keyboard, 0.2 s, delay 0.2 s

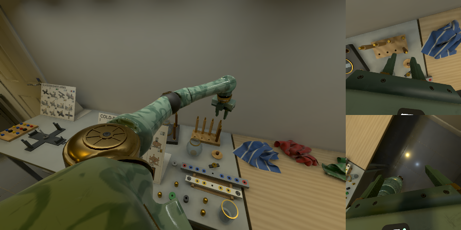R 430 211 -310, 33 93 17, 47 0 -88, 110. L 285 385 565, 17 97 17, 73 -1 -68, 37. Base. Head 62 34. Camera 621, 0 56 83, 100 0 0

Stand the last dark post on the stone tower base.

L> d1 f11
